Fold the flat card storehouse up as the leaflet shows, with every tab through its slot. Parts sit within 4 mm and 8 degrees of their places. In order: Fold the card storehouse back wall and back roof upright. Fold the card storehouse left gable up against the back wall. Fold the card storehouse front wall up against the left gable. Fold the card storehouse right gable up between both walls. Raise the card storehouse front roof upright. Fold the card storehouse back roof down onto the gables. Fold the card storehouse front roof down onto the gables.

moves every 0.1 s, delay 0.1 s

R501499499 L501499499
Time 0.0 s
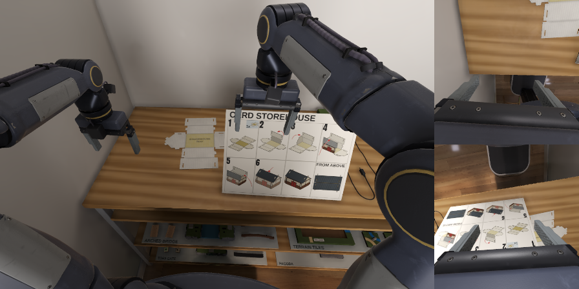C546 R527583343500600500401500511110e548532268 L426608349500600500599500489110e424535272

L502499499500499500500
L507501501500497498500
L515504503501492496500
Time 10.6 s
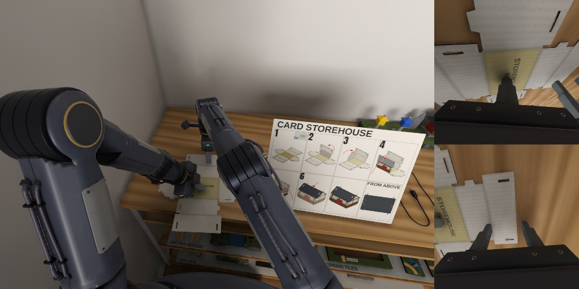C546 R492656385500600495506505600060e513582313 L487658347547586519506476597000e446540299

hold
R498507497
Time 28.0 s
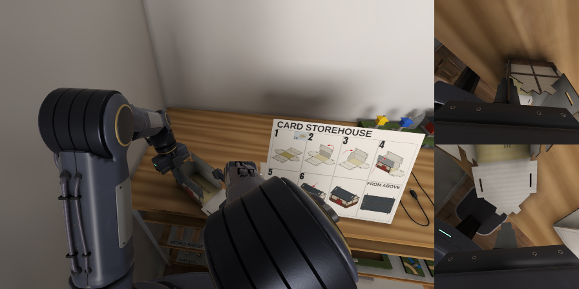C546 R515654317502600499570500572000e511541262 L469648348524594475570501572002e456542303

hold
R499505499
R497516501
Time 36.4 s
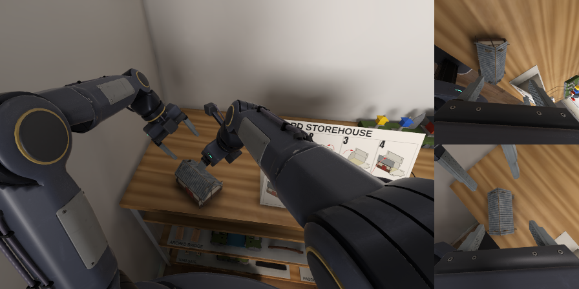C546 R496614345468590530570500572090e528532256 L475613358549587497565466567089e443535287

hold
hold
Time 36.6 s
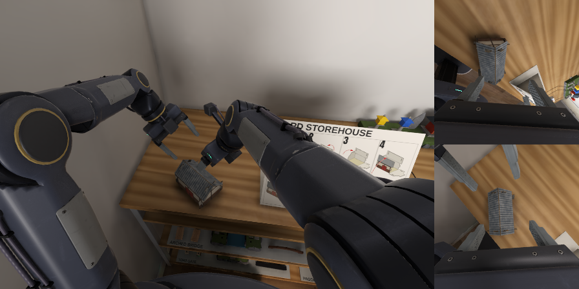C546 R496614345468590530570500572090e528532256 L475613358549587497565466567089e443535287

hold
hold
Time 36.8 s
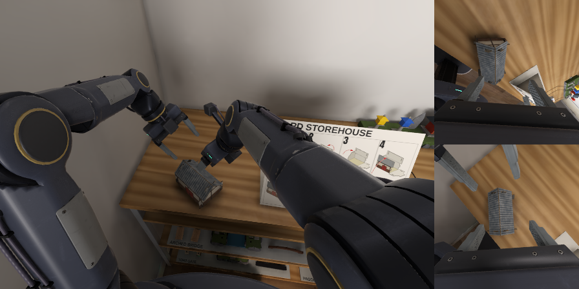C546 R496614345468590530570500572090e528532256 L475613358549587497565466567089e443535287

R500500499
hold
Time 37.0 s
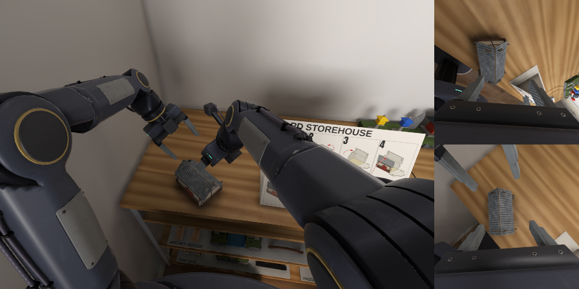C546 R496614345468590530570500572090e528532256 L475613358549587497565466567089e443535287

hold
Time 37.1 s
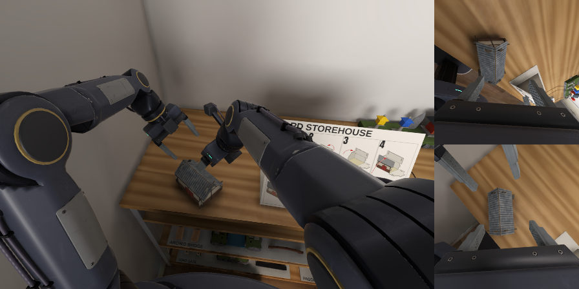C546 R496614345468590530570500572090e528532256 L475613358549587497565466567089e443535287

hold
hold
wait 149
done
